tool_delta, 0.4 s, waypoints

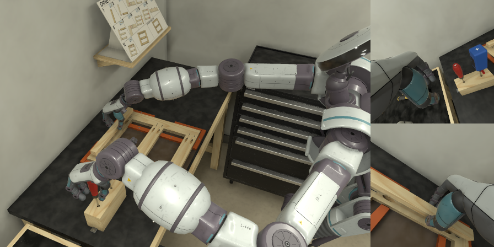R -320 1093 1202, 1 100 -1, -93 1 36, 24, tips 21 32 153, 30 76 154, 6 77 154. L -261 837 605, -1 100 1, 97 1 -24, 36, tips 21 -30 153, 30 -86 154, 6 -86 155. Base. Camera 1154, 2 66 75, 100 -3 0

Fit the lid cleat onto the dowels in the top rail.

R500500513500500500485t502525493i499485495m500490496 L500499501500500500501t500500500i500500500m500500499 B500500500
